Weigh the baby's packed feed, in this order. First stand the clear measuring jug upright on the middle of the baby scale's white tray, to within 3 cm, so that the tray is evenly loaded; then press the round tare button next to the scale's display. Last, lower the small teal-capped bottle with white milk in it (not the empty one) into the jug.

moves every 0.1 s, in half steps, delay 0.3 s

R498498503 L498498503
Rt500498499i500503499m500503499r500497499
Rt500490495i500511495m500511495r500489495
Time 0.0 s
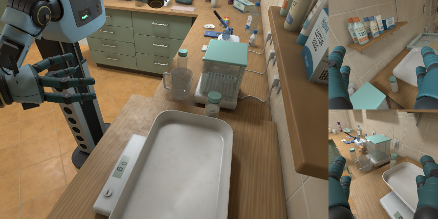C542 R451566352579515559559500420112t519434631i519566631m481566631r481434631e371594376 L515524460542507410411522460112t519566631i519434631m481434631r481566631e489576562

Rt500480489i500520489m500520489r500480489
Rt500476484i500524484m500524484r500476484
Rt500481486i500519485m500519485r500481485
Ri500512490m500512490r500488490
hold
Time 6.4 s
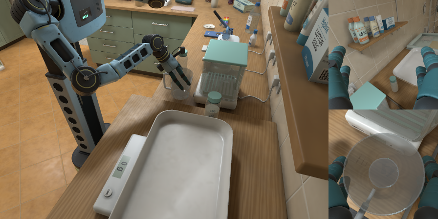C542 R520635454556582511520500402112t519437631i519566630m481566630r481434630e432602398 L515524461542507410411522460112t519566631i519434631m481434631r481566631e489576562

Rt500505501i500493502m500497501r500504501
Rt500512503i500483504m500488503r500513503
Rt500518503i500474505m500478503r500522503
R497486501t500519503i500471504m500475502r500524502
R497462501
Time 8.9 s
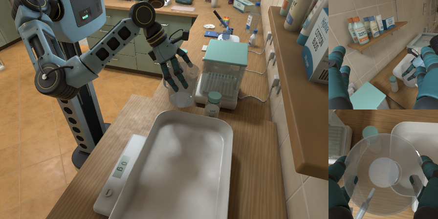C542 R515594391555582488476501403104t519442631i519561631m481555632r481447633e423586373 L515524461542507410411522460112t519566631i519434631m481434631r481566631e489576562

R487488371500530500500e488480485
R487490371498530499500
R488494370498530499500
R488498370497528501500
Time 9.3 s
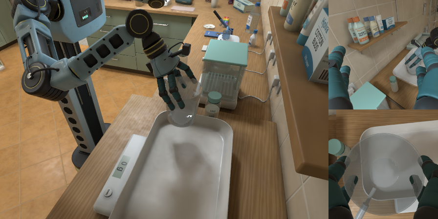C542 R514593370552583479462501408104t519442631i519561631m481555632r481447633e418582369 L515524460542507410411522460112t519566631i519434631m481434631r481566631e489576562

R488518380497526501500
R488546394497522501500
R491574420498514499500
R493588452498508499500
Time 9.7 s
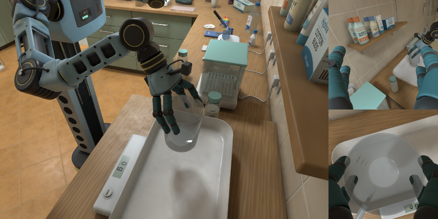C542 R512592343547583469444501417103t519442631i519561631m481555632r481447633e417578367 L515524460542507410411522460112t519566631i519434631m481434631r481566631e489576562

R494584479e493530510
R498568496
R498544503
hold
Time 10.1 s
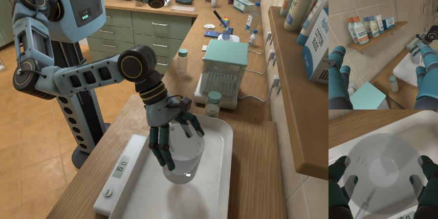C542 R510603327543583465436501423103t519442631i519561631m481555632r481447633e416579367 L515524460542507410411522460112t519566631i519434631m481434631r481566631e489576562

hold
hold
hold
hold
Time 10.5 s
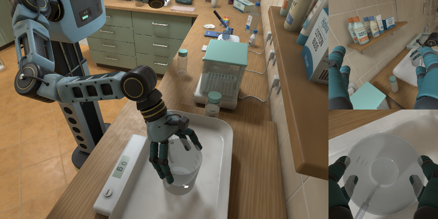C542 R510613326543583464435500424103t519442631i519561631m481555632r481447633e414582368 L515524460542507410411522460112t519566631i519434631m481434631r481566631e489576562

hold
R499496504
R498496506
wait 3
R499500502
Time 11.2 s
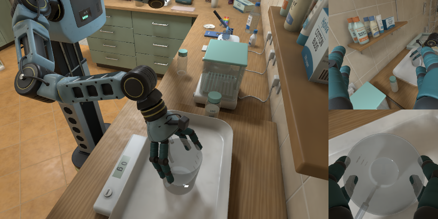C542 R510613326543583464435500424103t519442631i519561631m481555632r481447633e414582368 L515524460542507410411522460112t519566631i519434631m481434631r481566631e489576562

R499504502
R498508503
R498510503
R498512503
R498512503
R499498502
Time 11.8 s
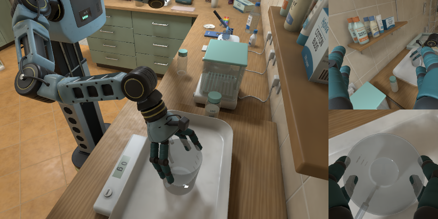C542 R510614326543583464435500424103t519442631i519561631m481555632r481447633e414583368 L515524460542507410411522460112t519566631i519434631m481434631r481566631e489576562

hold
hold
R497498501
hold
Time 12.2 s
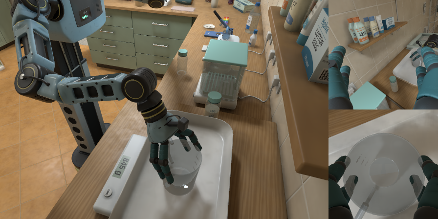C542 R510614327543583464436500424104t519442631i519561631m481555632r481447633e414583368 L515524461542507410411522460112t519566631i519434631m481434631r481566631e489576562

hold
Rt499512503i501481504m501484502r501515502
Rt500504501i500495502m500495501r500504501
Rt500499500i500501500m500501500r500499500
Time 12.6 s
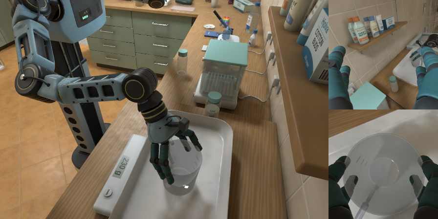C542 R510614326543583464435500424103t519442631i519561631m481555632r481447633e414583368 L515524460542507410411522460112t519566631i519434631m481434631r481566631e489576562

Rt500497500i500503500m500503500r500497500
Rt500495500i500504499m500506500r500494500
Rt500489497i500511495m500515496r500484496
Rt500489496i500511495m500513496r500487496
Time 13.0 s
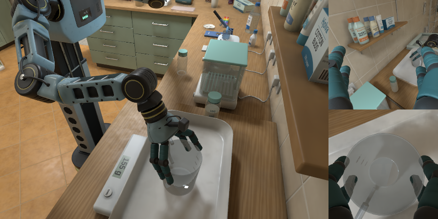C542 R510614326543583464435500424107t519440631i519563631m481556632r481445633e414583368 L515524460542507410411522460112t519566631i519434631m481434631r481566631e489576562

Rt500494498i500505499m500509497
Rt500499500i500499501r500496498
Rt500502501
R497492505
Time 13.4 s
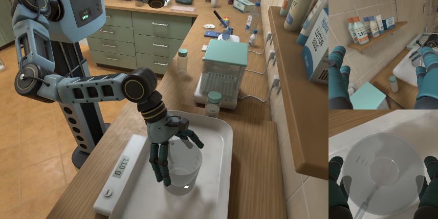C542 R510614326543583464435500424112t519429628i519572627m481567630r481433630e414583368 L515524460542507410411522460112t519566631i519434631m481434631r481566631e489576562

R492476509500502500500
R482454512500506500500
R467430517500510500500
R448420516502512501500
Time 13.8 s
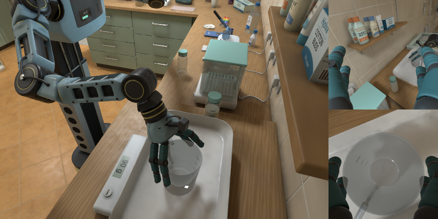C542 R510614326543583464435500424112t519429628i519572628m481571629r481430628e414583368 L515524460542507410411522460112t519566631i519434631m481434631r481566631e489576562

R422430509502514501500
R401452494502516501500
R388480481502516501500e405476478
R382502472502516501500e394466483
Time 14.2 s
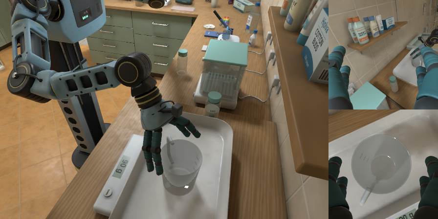C542 R505604329541583462432500427112t519429628i519571628m481571629r481430628e411580366 L515524460542507410411522460112t519566631i519434631m481434631r481566631e489576562

R386516470502516504500
R392522474502514504500e398450495
R402538478501514503500e417490510
R408554483501514503500e432540527
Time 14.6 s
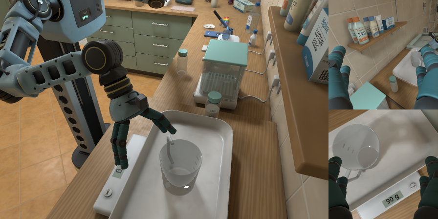C542 R487599326538583458425501434112t519429628i519571628m481571629r481430628e394575361 L515524460542507410411522460112t519566631i519434631m481434631r481566631e489576562

R420568483501514503500
R437572487501514503500
R457564493499512502500
R471550497499510502500
